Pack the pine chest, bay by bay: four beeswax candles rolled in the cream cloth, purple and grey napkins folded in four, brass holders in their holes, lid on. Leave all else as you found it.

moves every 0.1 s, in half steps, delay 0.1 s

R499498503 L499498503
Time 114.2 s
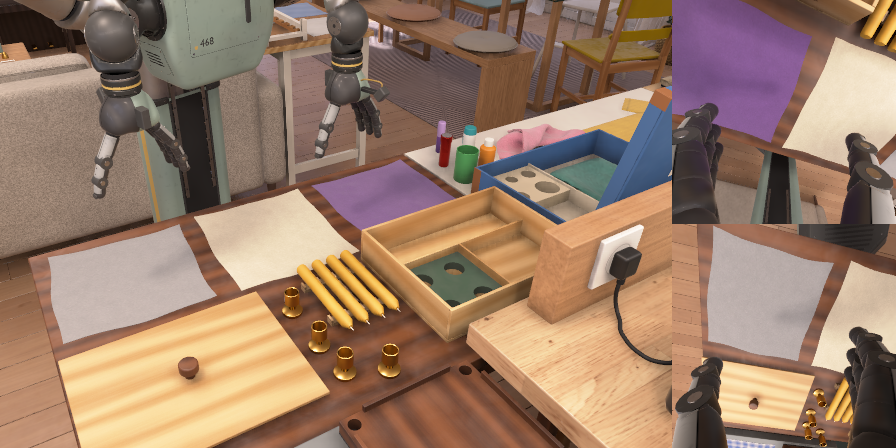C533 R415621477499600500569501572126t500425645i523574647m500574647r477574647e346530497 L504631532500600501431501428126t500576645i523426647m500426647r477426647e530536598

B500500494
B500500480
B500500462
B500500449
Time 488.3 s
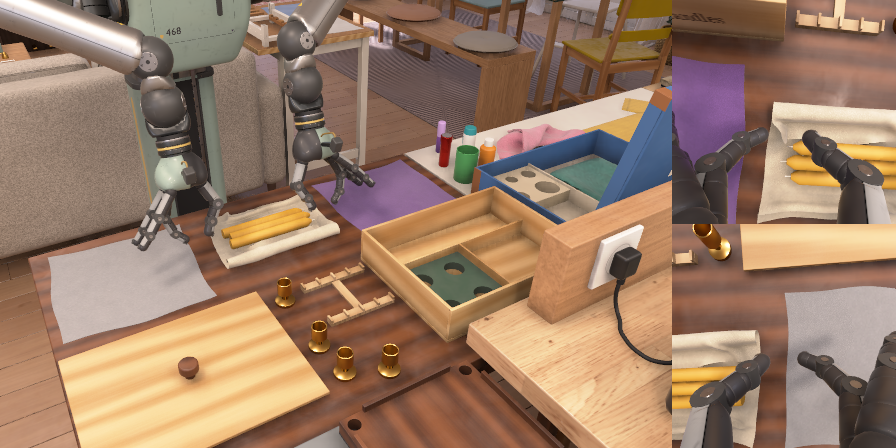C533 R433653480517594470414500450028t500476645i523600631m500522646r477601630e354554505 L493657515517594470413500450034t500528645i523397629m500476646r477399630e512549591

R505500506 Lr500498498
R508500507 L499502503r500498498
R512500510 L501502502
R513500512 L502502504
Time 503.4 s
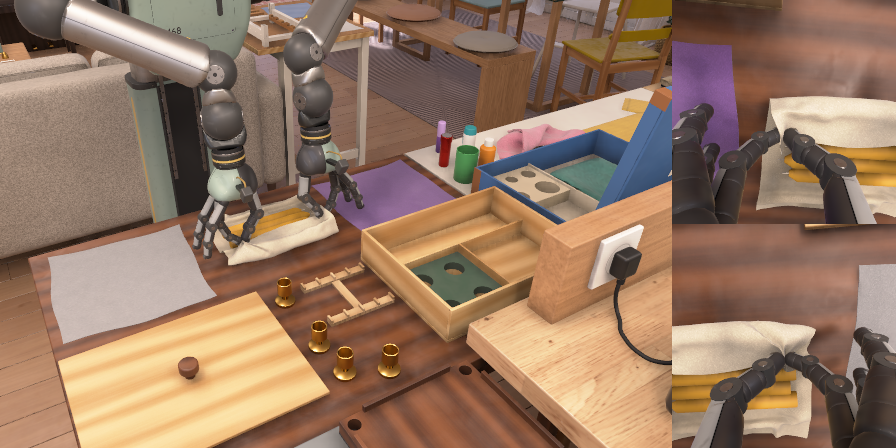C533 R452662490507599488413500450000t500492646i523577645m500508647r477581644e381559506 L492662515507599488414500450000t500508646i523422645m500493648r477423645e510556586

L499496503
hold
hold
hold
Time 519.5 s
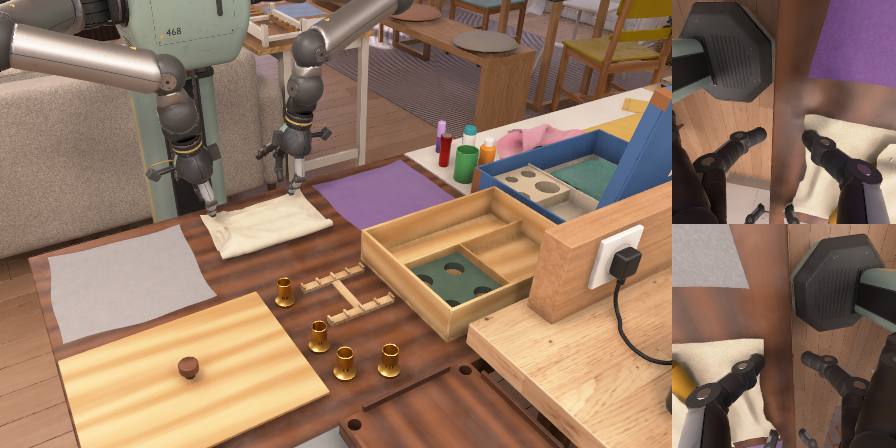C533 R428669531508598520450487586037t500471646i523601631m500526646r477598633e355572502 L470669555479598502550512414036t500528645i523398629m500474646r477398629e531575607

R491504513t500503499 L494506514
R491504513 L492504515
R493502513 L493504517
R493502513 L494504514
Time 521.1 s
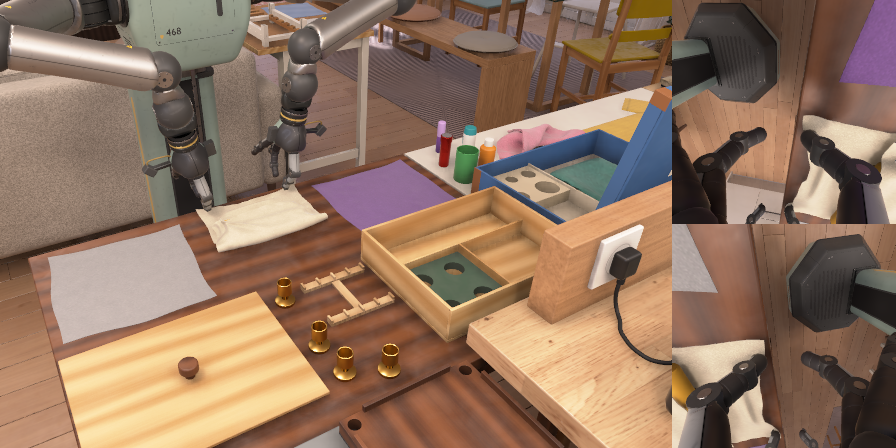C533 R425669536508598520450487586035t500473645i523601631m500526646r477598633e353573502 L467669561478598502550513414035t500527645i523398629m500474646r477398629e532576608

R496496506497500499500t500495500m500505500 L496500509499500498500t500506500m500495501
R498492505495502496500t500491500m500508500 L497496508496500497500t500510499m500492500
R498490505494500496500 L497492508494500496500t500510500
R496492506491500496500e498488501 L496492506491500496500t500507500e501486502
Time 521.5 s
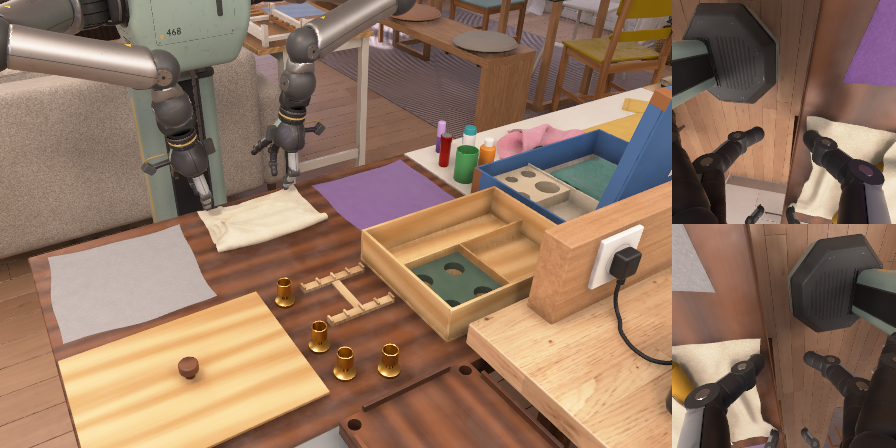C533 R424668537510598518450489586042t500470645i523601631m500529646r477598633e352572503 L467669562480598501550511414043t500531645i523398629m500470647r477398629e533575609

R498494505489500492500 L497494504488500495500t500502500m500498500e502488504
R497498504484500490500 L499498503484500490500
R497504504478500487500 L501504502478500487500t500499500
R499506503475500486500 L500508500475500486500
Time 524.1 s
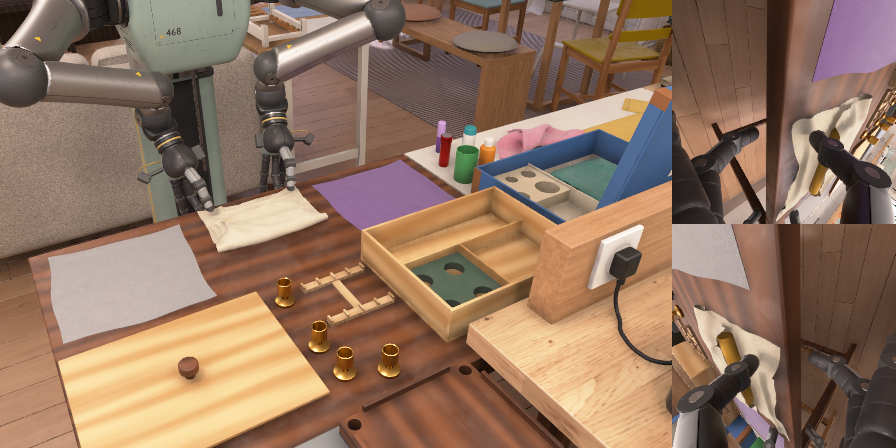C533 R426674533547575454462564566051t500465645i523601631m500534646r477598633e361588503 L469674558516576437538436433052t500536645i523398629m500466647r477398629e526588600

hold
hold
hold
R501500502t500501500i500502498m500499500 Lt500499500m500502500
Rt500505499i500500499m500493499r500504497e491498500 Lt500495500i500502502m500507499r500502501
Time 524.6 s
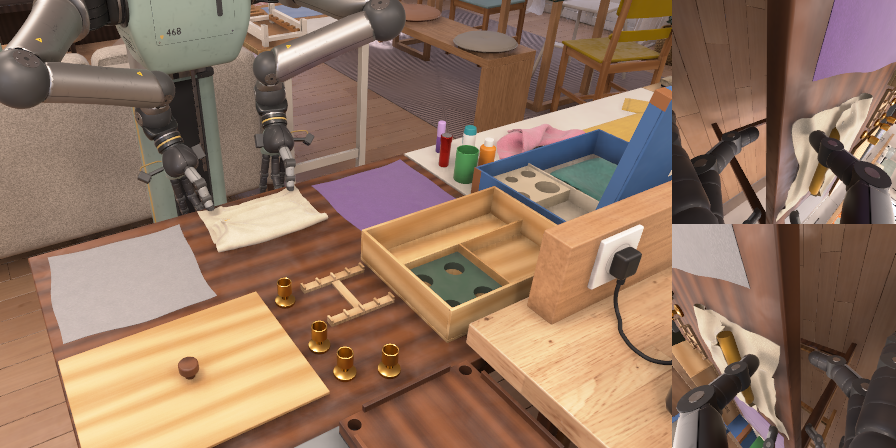C533 R426674533547575454462564566051t500465645i523601631m500534646r477598633e362589503 L469674558516576437539436433052t500536645i523398629m500466647r477398629e526588600

R501502502t500501500i500502498m500499500r500505496e481492498 L500502500t500499500i500499500m500501500r500499500
R502506499t500503500i500502498m500496500e477484498 L499504498t500497500i500501500m500505500r500500501
R504506498t500499501i500504496m500502501e486478498 L501506497t500501500i500499499m500498500r500498499
R504504500e496476497 L501504497t500501500e505492504
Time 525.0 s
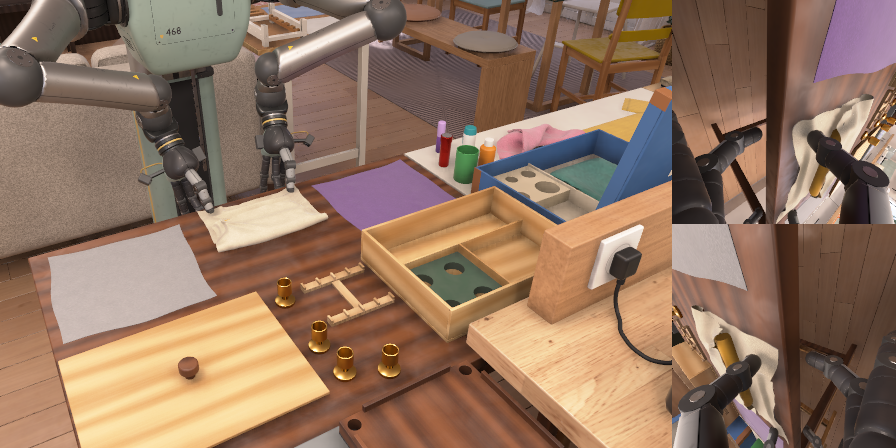C533 R426675532547575454462564566046t500467645i523599632m500531646r477601630e358587503 L469675557516576437539436433047t500534645i523398629m500469646r477398629e526588600

R503500501t500499500e499478498 L500502500t500501500e501492502
R501498502m500501500e500486500 Li500497497m500499500
R501498502e502492499
Re503496501 Lt500499500
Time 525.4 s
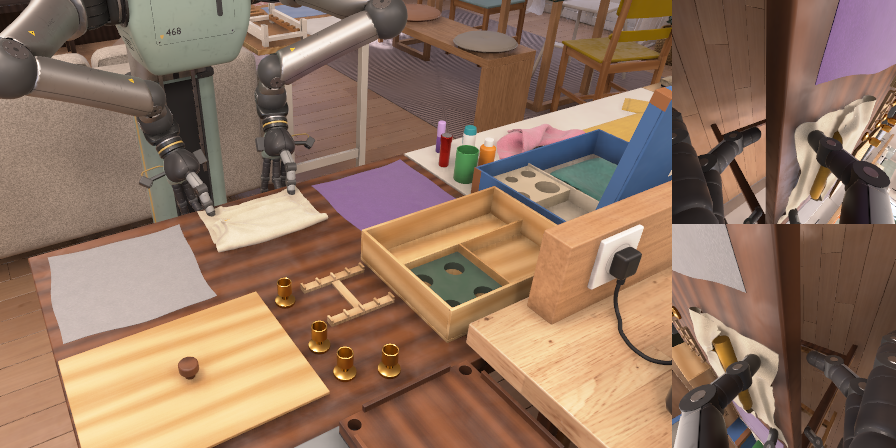C533 R427676531547575454462564566048t500466645i523599632m500532647r477602630e358584502 L470676557516576437539436433049t500534645i523399631m500468646r477397629e527587601

L498498501i500497497
hold
hold
R500500504 L499500503
hold
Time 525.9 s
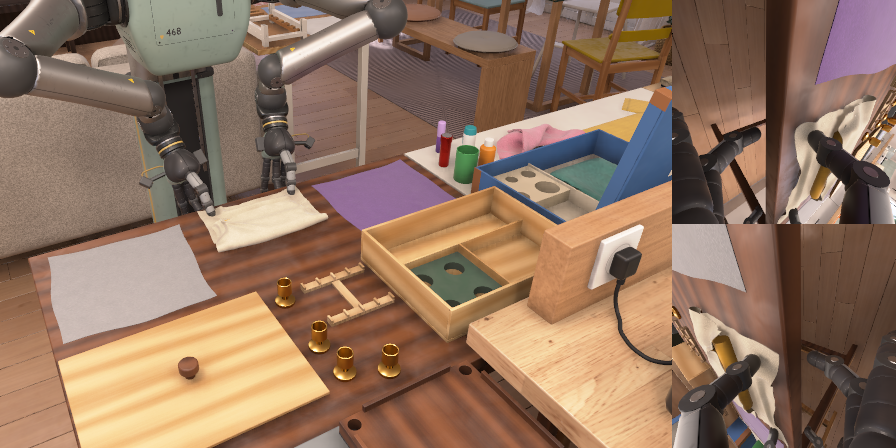C533 R427676531547575454462564566048t500466645i523599632m500532647r477602630e358583502 L470676557516576437538436433048t500534645i523400631m500468646r477397629e527587601

R501500502
Lt500498500
hold
hold
R497498504t500503500i500504497m500496500 L497498504t500496500i500498498m500503500
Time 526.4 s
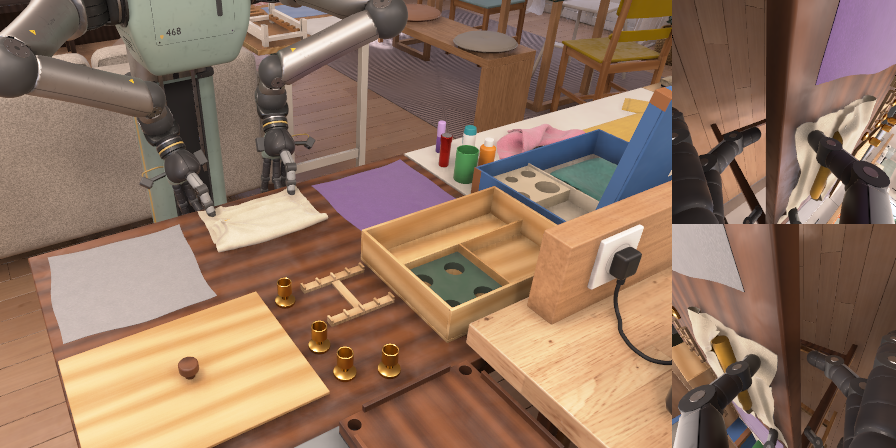C533 R427676531547575454462564566048t500466645i523599632m500532647r477602630e358583502 L470676557516576437538436434048t500534645i523400631m500468646r477397629e527587601

R496496506t500507500m500493500 L496496506t500493500m500506500
R497494508t500510500m500490500 L495496507t500490500m500510500
R499494507t500512500m500489500e493526504 L495496507t500488500m500511500
R499494507t500511500m500495500e493530504 L495496507t500498500m500501500
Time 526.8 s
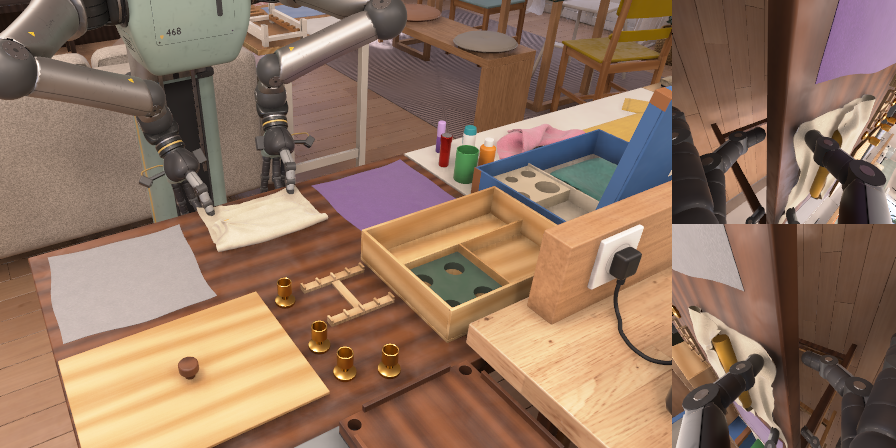C533 R427676532547575454461564566036t500471645i523602630m500525647r477602630e357584502 L469676557516576437538436434039t500530645i523401632m500474646r477397629e526587601

R497496508t500506500m500495500e496526505 L495496507t500492498i500498498m500508498r500502501
R497496508t500506498i500499501m500492497r500500499e502528504 L496496506t500492498i500501500m500509498r500503503
R496496506t500507498i500496503m500489497r500498501e502528504 L496496506t500491498i500501501m500509498r500505504
R496496506t500508497i500495505m500489496r500496503e503528505 L495494507t500494499i500501501r500506505
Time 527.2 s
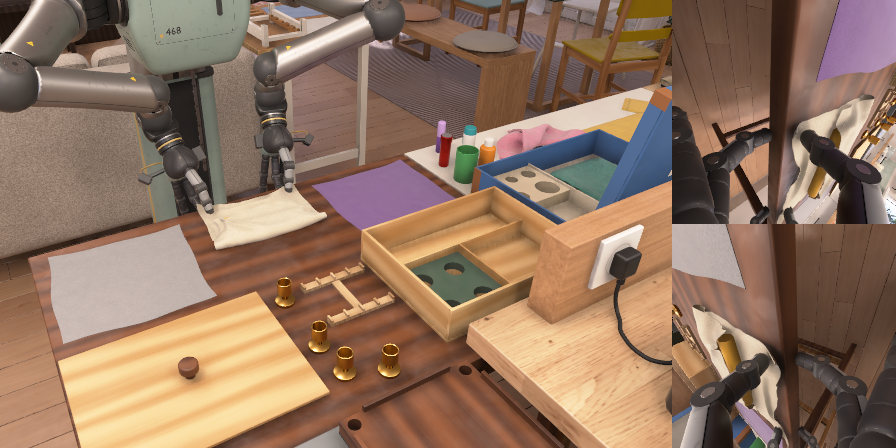C533 R426675533547575454461564566023t500476645i523602629m500517646r477600631e356591503 L469675558516576437538436433027t500526645i523403634m500481646r477399631e525588600

R498496505t500506498i500494505m500493498r500497502e505528506 Lt500494499m500505499e486494480
R500496504t500504499i500494505m500496499e506518504 L497496504t500494499m500504499r500505504e488490486
Rm500497500r500502499 Lt500495499i500501500m500504499r500504503
Ri500496503m500499500r500502499
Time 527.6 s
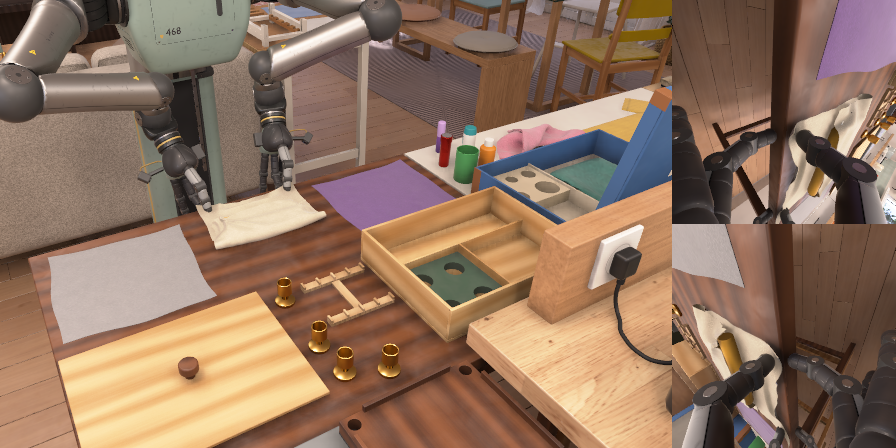C533 R426674534547576454461564566012t500482643i523595635m500512644r477592638e357596504 L468674559516576437538436433018t500521644i523403634m500485645r477405636e523587597

Rt500498502i500508494m500508503r500507495 Lt500496499
Ri500508494m500509503r500504496 Li500505503r500502501
Ri500508493r500504496 Li500506504r500503502
Rt500499501m500502500r500506495 Lr500504502
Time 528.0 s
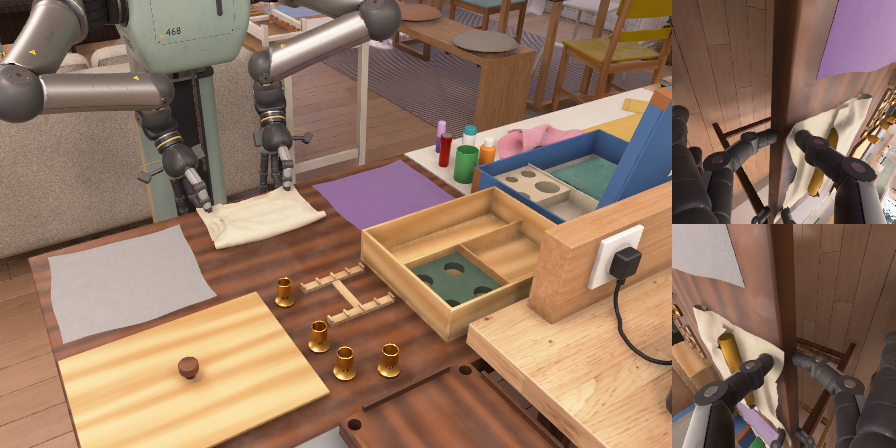C533 R426674534547576454461564566020t500480645i523601631m500518647r477597634e357596504 L468674559516576437538436433017t500520644i523407636m500485645r477408638e523587596

Ri500502498 Li500504503r500504502
Ri500504496r500504497 Lr500502501
R500500504i500504496 L497500504i500500501r500499500e495494496
Rt500501500e497494499 Li500499499r500497499e492488488
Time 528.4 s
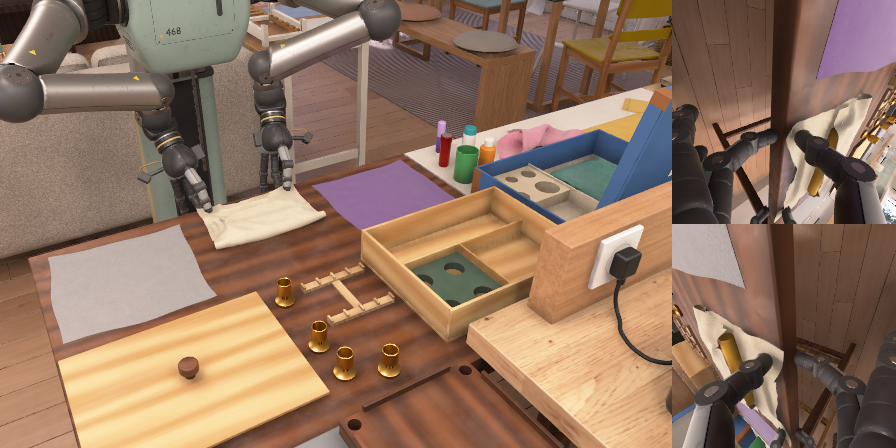C533 R426674534547575454461564566022t500479646i523600632m500518647r477603629e357596504 L468674559516576437539436433017t500520644i523411639m500485645r477412640e523587596

Ri500504496e495488498 Lt500496499i500498499r500498499e489486488
Ri500504496e495490498 L497500504i500497498r500499499e488482486
R500500504t500502499 Li500498499r500498498e488480486
R498500505t500503499e501508502 L496500505500500500500i500499499m500503499r500499499
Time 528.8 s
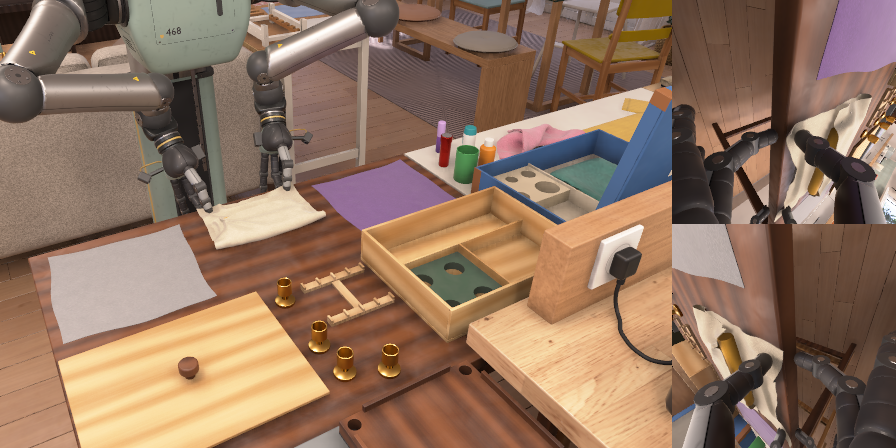C533 R426674534547575454462564566022t500479646i523599632m500518646r477603629e356596504 L468674559516576437538436434016t500520644i523408638m500486644r477410639e521584594

R498500510e500508500 L495500507i500498498e490498489
R502498513500500500500e496536509 L495502507i500498499m500503500e486494485
R510498524504498498500t500504499e460582527 L495500507t500496499i500501500e486490485
R507498519e420604550 L496500509t500500501i500491492m500493503r500489492e486492485
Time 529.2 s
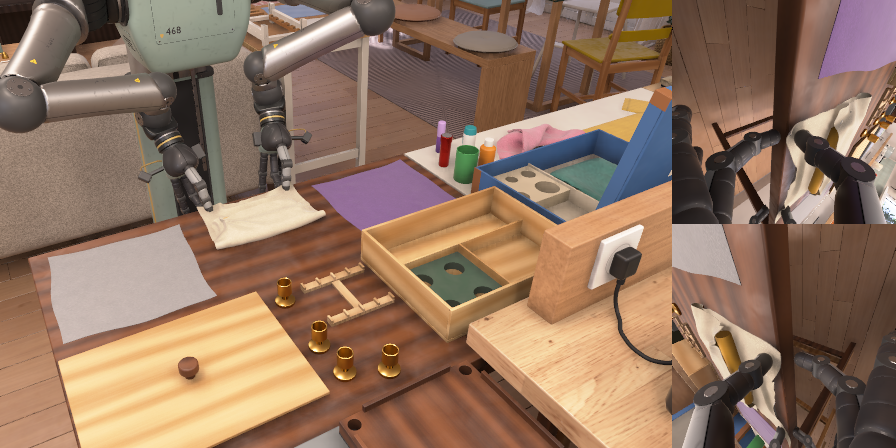C533 R426674535547576455461564566022t500479645i523599632m500518646r477603629e356602506 L468674560517575436538436434013t500520644i523406636m500489644r477408638e519582591

R491498500498502501500e404596562 L494500510e486492487
R485498497t500504499e423568555 L494500510i500491493e484490486
R490498503e451540541 L495500507e480488483
R496498506498500501500t500504499e472520523 L496500506t500497500e481486485
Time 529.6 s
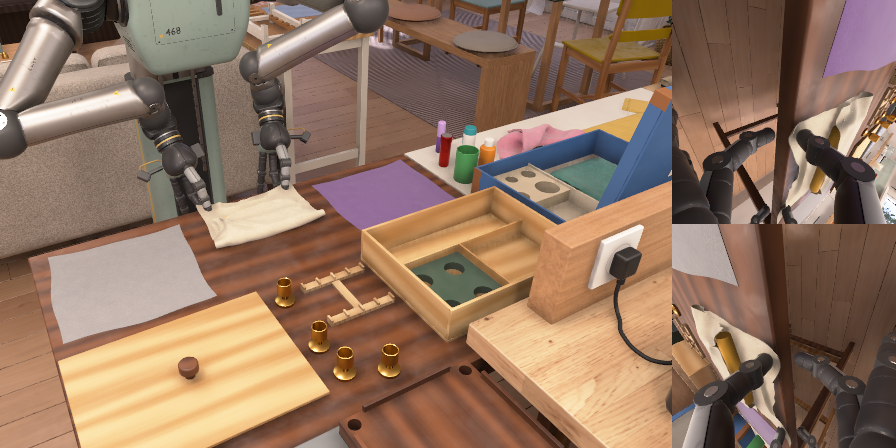C533 R425675536547576455461564567021t500479645i523599632m500518646r477603629e338621517 L467674561516575436538436434022t500522645i523398629m500483647r477399630e515580588

R499498507e483506511 Lt500496500e482486487
R499498507e492498502 L498500505e485486488
Rt500505498e496496497 Lt500495499e482482487
Lt500494499e493488495
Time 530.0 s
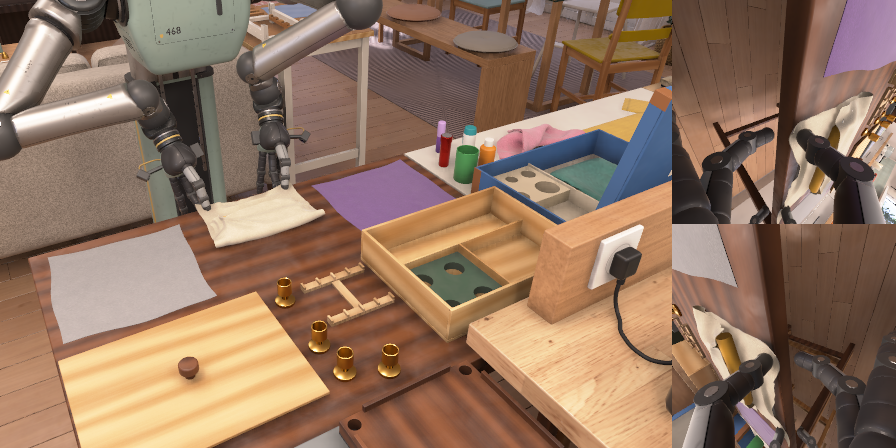C533 R424675536546576454461564566021t500479645i523599632m500518646r477603629e334623521 L467674561517575436538435434023t500523646i523398629m500482647r477399630e511577585

Re501498497 Lt500494498
Lt500493498
hold
Lt500494498
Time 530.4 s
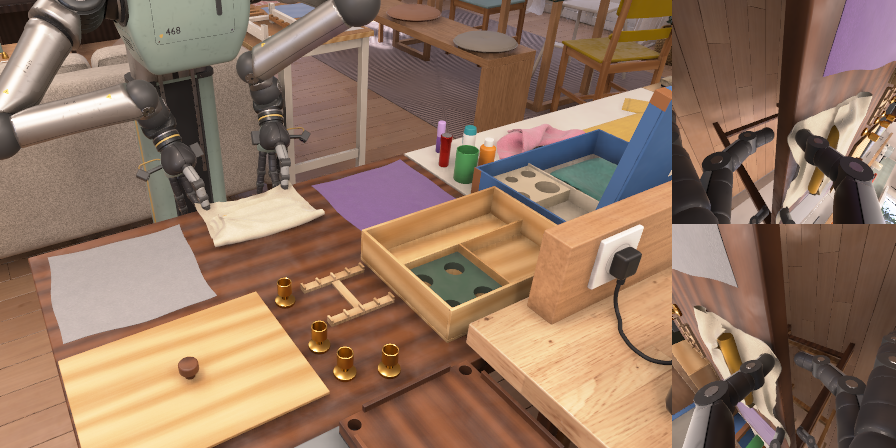C533 R424675536547576454461564566020t500481644i523599632m500518646r477603629e333623520 L467674561517575436538435434021t500521646i523398629m500482647r477399630e510575584

Rt500503500 Lt500494498
hold
Rt500502500i500503497m500499500 Lt500496499m500502500
R502498504t500499500m500495500 L498500505t500498499m500505500
R503496501e487500505 L499498503t500499500
R504494500t500499500m500495500e475506513 L500496500m500505500
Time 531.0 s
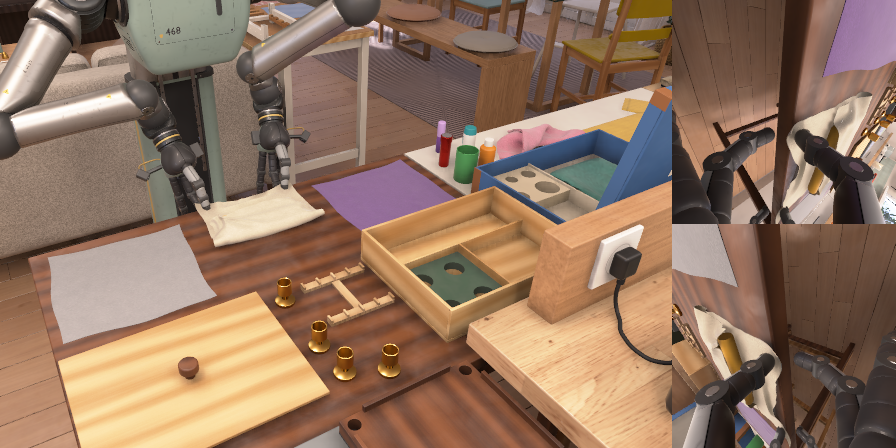C533 R424674536547576454461564566019t500481645i523599632m500517646r477603629e333623521 L467674561517575436538436434019t500520645i523398629m500483647r477399630e510575584

R504492498m500495500e472514521 L500494500m500505500
R504490498m500495500e472522525 L500494500m500505500
R504490498499500498500m500495500e477524530 L502492499m500505500
R502492499m500495500e483520529 Lm500505500
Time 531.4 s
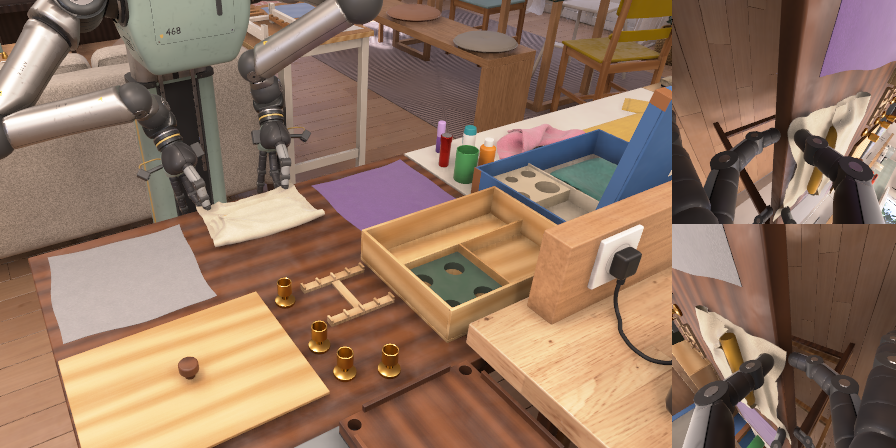C533 R425674536546576454461564566013t500480645i523599633m500511647r477603629e327626525 L467673561517576437538436433013t500520645i523398629m500489647r477399630e511574585

R503492501m500495500e489516522 L500496500m500505500
Rm500495500e496510513 Lt500497499m500503498
Rm500495500 Lt500494498i500503502m500509496r500501500
Rt500503499m500495497 Lt500494498i500506505m500509495r500502502
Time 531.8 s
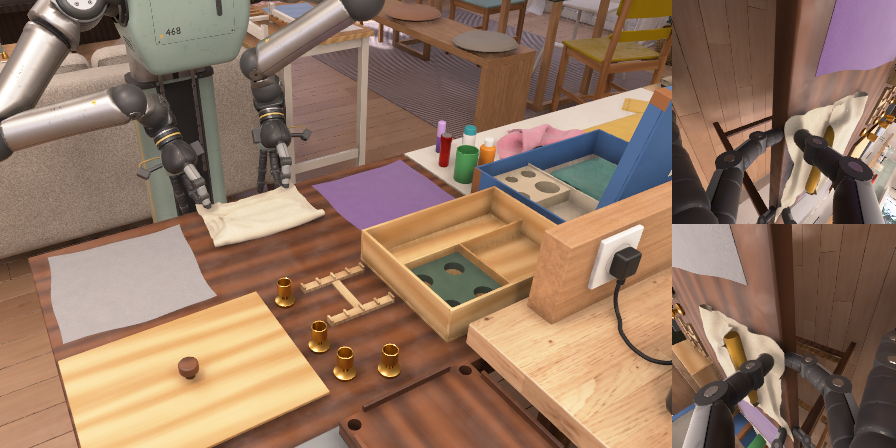C533 R425673535547576454461564566009t500480645i523599633m500507647r477603629e324630530 L468673560516576437538436433011t500519645i523398629m500491648r477399630e513573586

Rt500506498i500502499m500491495r500497502 Li500506505r500503502
Ri500500499m500491495r500496503 Lr500501501
Ri500499500r500496503 Li500505504r500501500
Rt500502500i500497502r500494505 Lr500499499
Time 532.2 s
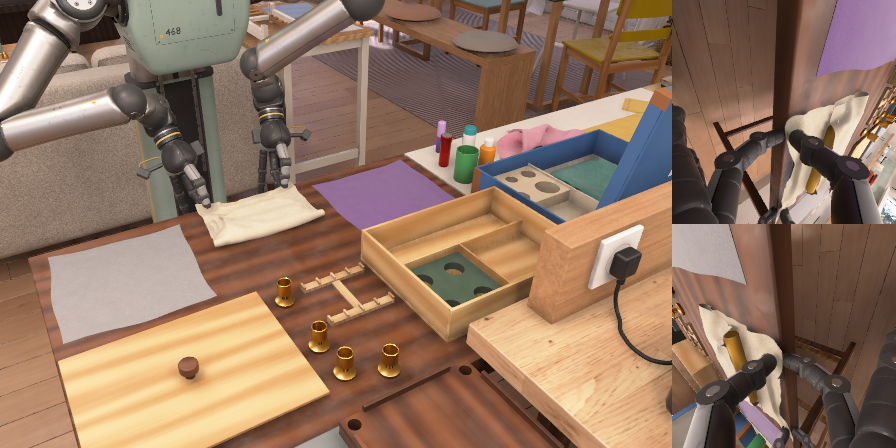C533 R425673536547576454461564566003t500484643i523599633m500505646r477600631e324630530 L467673560516576437539436433004t500514643i523403634m500493646r477404635e513573586

Ri500496503r500495504 Li500503502m500507497
Rr500495504 Lt500499500i500502501m500508497r500503502
Ri500496503
Rt500501500r500498502 Lr500504503
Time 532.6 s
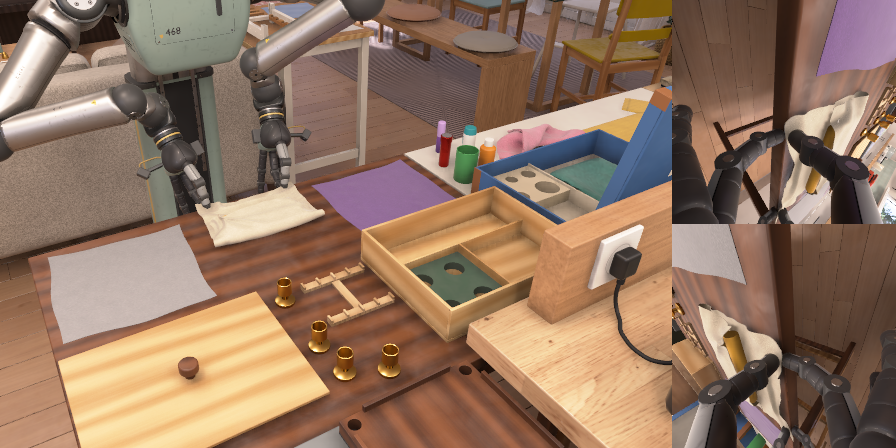C533 R425673536547576455461564566001t500486643i523595635m500505646r477595636e324630530 L467673560516576437539436433003t500514643i523407637m500493646r477403634e513573586

Lt500499500
Rr500499500e496508511 L500496500
R500494500m500492497r500503498e489518526 L499494503
R499494503e487520531 L499494503
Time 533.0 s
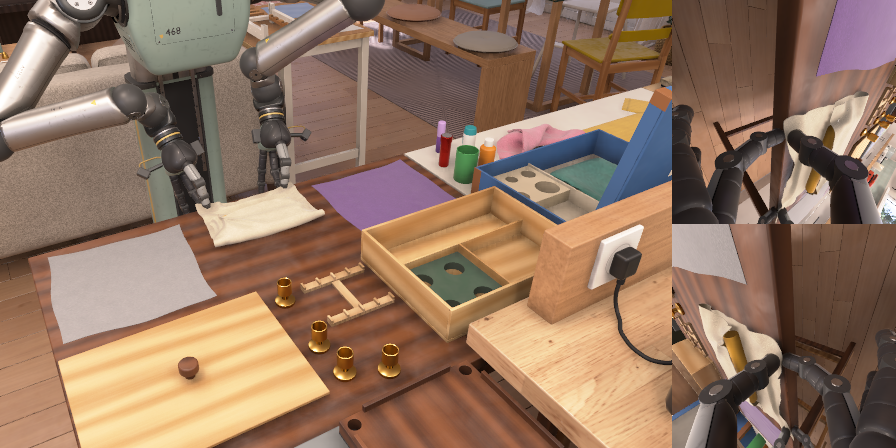C533 R425673536547576455461564566000t500487643i523593637m500505646r477593637e323630531 L467673560516576437539436433002t500513643i523408637m500493646r477407637e512573586

R499494503e490520530 L497496504t500499500m500508497
R502492504t500501500e498532537 L497496504
R499494503m500493497e507542548 L498496505e483488488
Re506530535 L500496504e486486489
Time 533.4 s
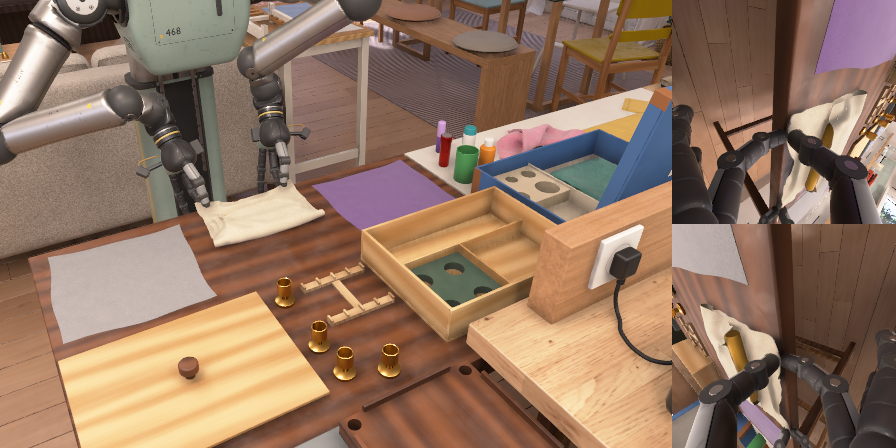C533 R425672536547576455461564566000t500486643i523593637m500503646r477595636e321636539 L467672561516576437538436433000t500513643i523408637m500496646r477407637e511573584

R498498501500502500500 Lt500497499m500507497r500501500
Rt500502499m500493497e504502503 Lt500496499i500501501m500509496r500502501
Li500504503m500510496r500504502
Lt500497499i500507504m500507497r500506504
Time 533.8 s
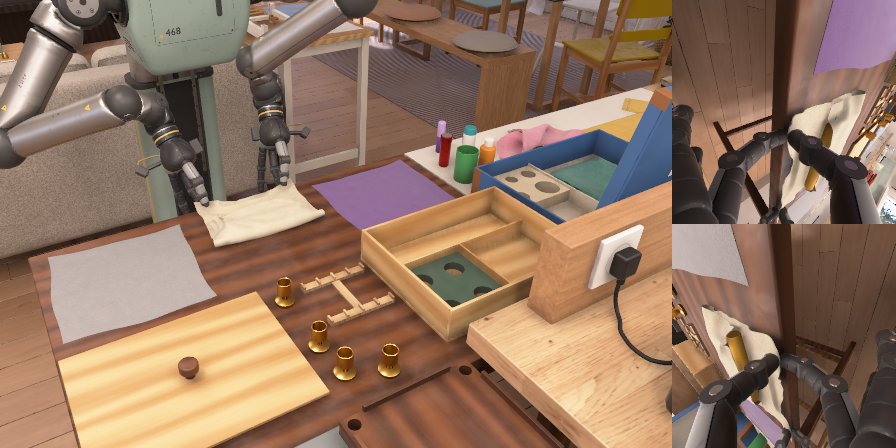C533 R424672536547576454462564567000t500486644i523593637m500502646r477595636e321640544 L467671561517576437538436433000t500513644i523408637m500496646r477409638e509571583

Li500507504r500506504
Lr500505503
Lt500496499i500503502m500508497r500504502
R503498501 Lt500497499i500503502m500507497r500504502
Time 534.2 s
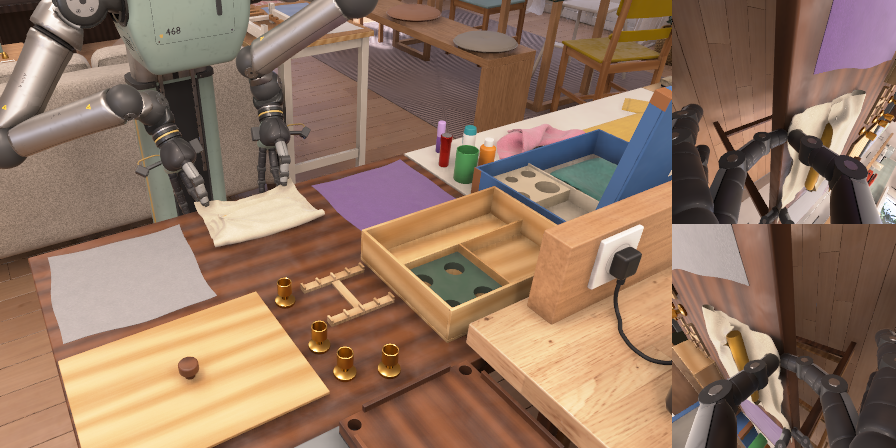C533 R424672536547576454462564567000t500486644i523593637m500502646r477595636e322640543 L467671561516576437538436433000t500513644i523415641m500496646r477414641e509571583

Li500502501r500502501
L501500502i500501500r500499500
Lt500496499m500508496r500499500
Li500499499m500507497
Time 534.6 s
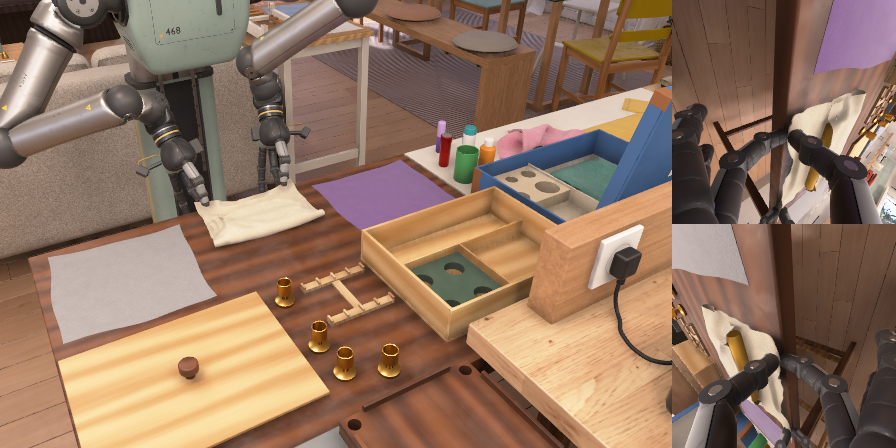C533 R424672536547576454462564567000t500486644i523593637m500502646r477595636e322640544 L467672561516576437538436433000t500513644i523418643m500496646r477417643e509571583

Li500497499r500499499
Li500496498r500498498
Li500496498r500496497
Re504492487 Li500496498r500495497
Li500496498r500495497
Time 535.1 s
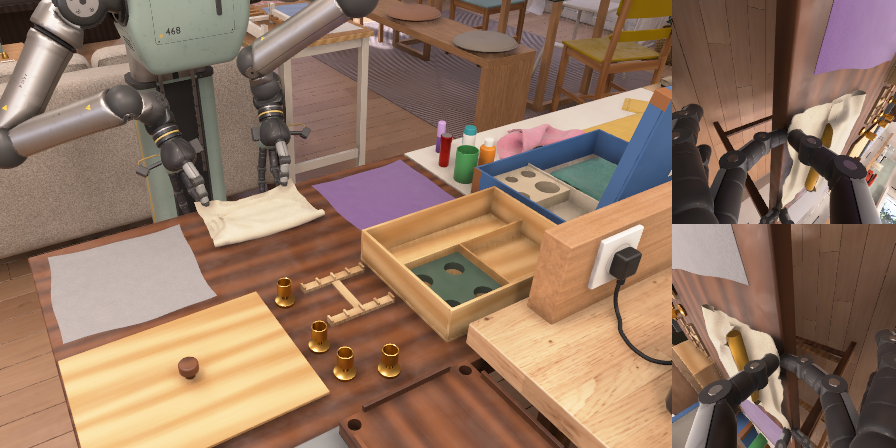C533 R424672536547576454462564567000t500486644i523593637m500502646r477595636e322640544 L467672561517576437538436433000t500513644i523414641m500496646r477415641e510571584

Re508488480 Li500496498r500496498
hold
Re511484472 Li500498499r500498499
Re516478465 Li500499499
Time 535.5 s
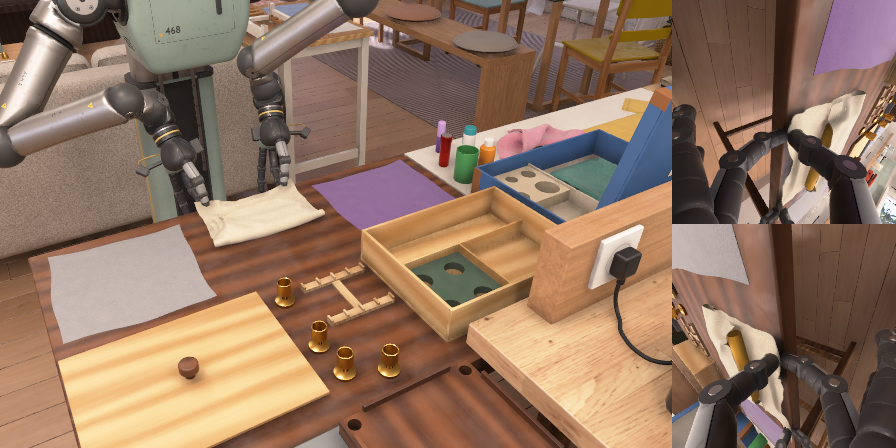C533 R424672536547576454462564567000t500486644i523593637m500502646r477595636e323638541 L467672561516576437538436433000t500513644i523409638m500496646r477409638e510571584

Re517478467 Li500498498
R502500504t500503499m500493497e517480467 Li500497498
Rt500504499i500498502m500492496r500500499e520476465 Li500500499
Ri500494504m500491496r500498501e523472461
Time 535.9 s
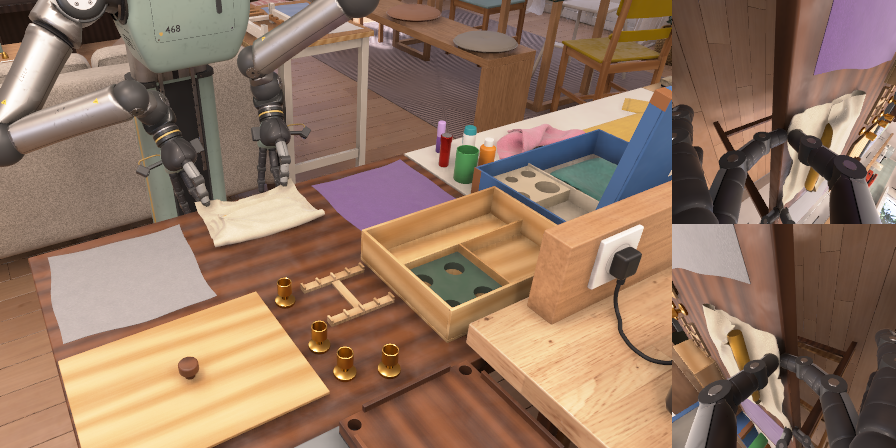C533 R425672536547576454462564567000t500486644i523593637m500502646r477595635e326633534 L467672561516576437538436433000t500513644i523407637m500496646r477408638e510571584

R499500503t500503499i500493504m500493497r500497502e525470460 Li500501500
Rr500499501e529470460 Li500499500
R501500502500498500500i500495503r500501500e536462460
R502500504i500495503e538454456 Li500501501
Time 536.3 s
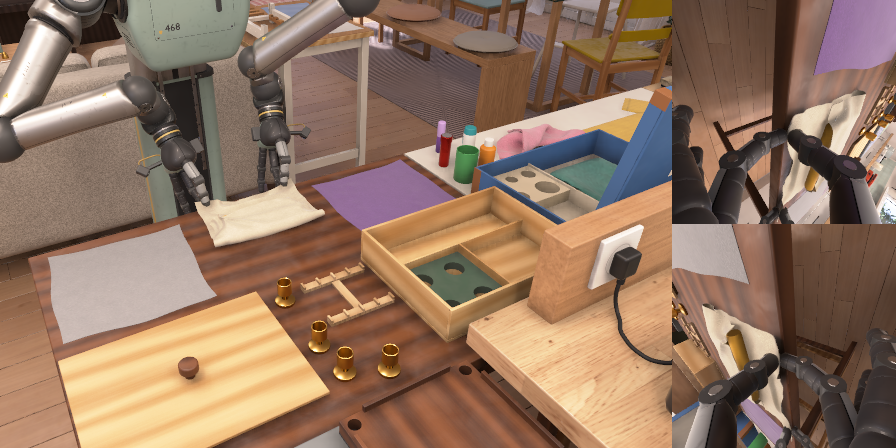C533 R425672536547575454462564567000t500485644i523586641m500502646r477589640e332627526 L467672561516576437538436433000t500513644i523407636m500496646r477408638e510571584

Re538446456 Li500501500
R499500503501500502500t500504499r500499501e543444456 Li500499499
Ri500498501r500497502e546444459 Li500500499
Ri500498501m500492496e550440461
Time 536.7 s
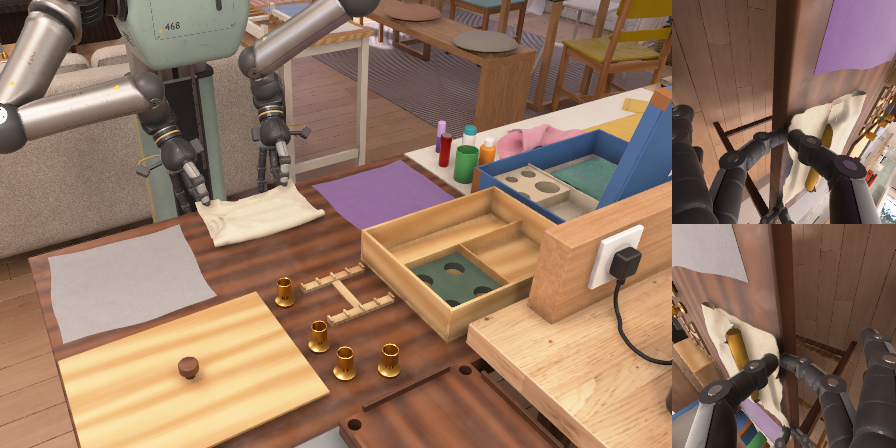C533 R425672536547575454462564566000t500485644i523582644m500501646r477591639e340616516 L467672561516576437538436433000t500513644i523408637m500496646r477408638e510570584

Rt500505499i500498501r500499501e553436462 Li500501501
Rt500504499m500493497r500499500e551436467
R498500501e546438476
Ri500501499r500501499e540446482
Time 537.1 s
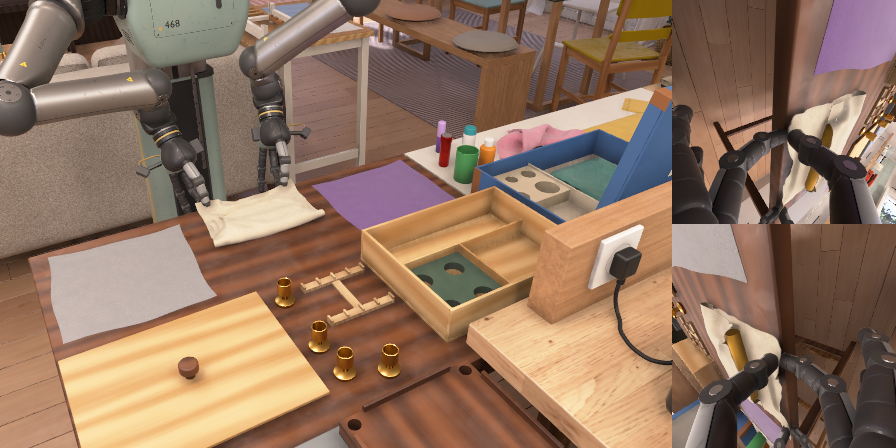C533 R425672536547575454462564566000t500486644i523580644m500502646r477588641e351603508 L467672561516576437538436433000t500513644i523407637m500496646r477408638e511570584

Ri500502499r500498501e534454487
Ri500503498e527460491
Ri500504498r500498501e524466494
Ri500504498e521474496
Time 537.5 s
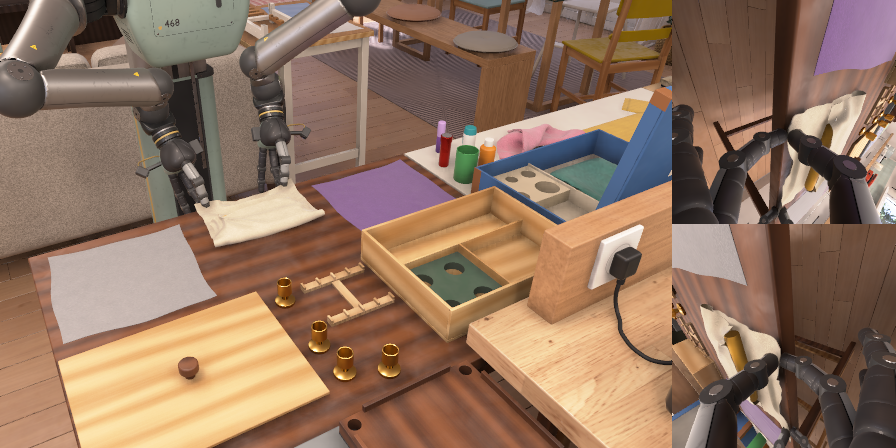C533 R425672536547575454462564566000t500485644i523581644m500502646r477586641e358593505 L467672561516576437539436433000t500513644i523408637m500496646r477408638e511570584

Ri500504498e515480499
Ri500503498r500501499e511484499
Ri500503498r500502499
Re507492501
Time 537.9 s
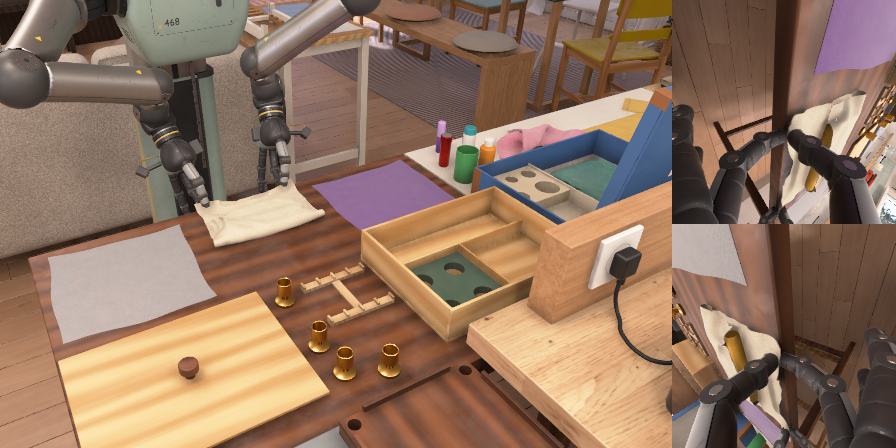C533 R425672536547575454462564567000t500485644i523585641m500502646r477586641e361589504 L467672561516576437538436433000t500513644i523408637m500496646r477408638e511570584

Ri500502499r500502499
Ri500502499r500502499
Ri500502499
Rr500502499
Ri500501499r500501499
